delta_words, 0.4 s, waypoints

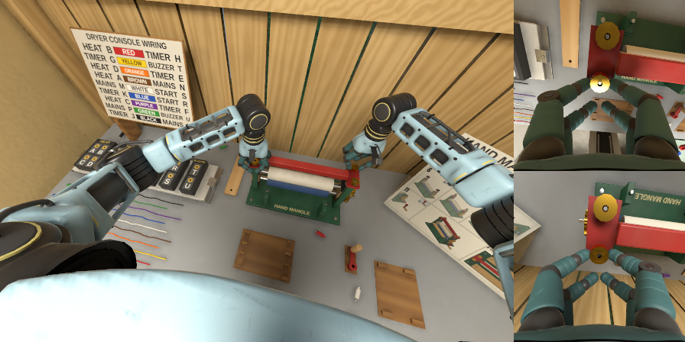R 329 529 382, 0 100 0, -99 0 11, 21, tips 19 -19 131, 19 18 131, -19 9 128, -19 -9 128. L -9 529 368, 0 100 0, 99 0 -11, 22, tips 18 19 131, 19 -18 131, -19 -11 129, -19 11 129. Base. Camera 1549, 0 84 55, 100 0 0

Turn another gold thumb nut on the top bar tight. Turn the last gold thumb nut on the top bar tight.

R right 9 near 3 cw 29 tipright 1 close 15t500506498i500491497m500500500r500499500 L left 9 down 1 away 5 cw 30 close 15t500492498i500510497m500504499r500496499 B500500500
